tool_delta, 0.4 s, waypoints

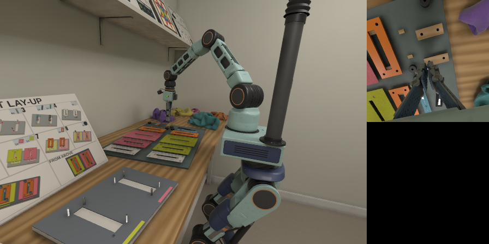R -85 282 1217, -1 100 1, 23 0 97, 4. Base. Camera 359, 2 24 97, 100 -6 0

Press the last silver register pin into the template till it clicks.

R486424464500500500496 B500500500
